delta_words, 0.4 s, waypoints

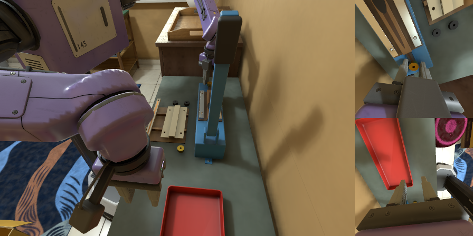R -80 339 159, 0 100 0, -99 0 13, 40. L 123 425 685, 0 100 0, -74 0 68, 32. Base. Camera 524, -3 67 74, 100 4 0

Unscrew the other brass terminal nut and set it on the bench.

R right 0 L near 1 cw 56 B500500500
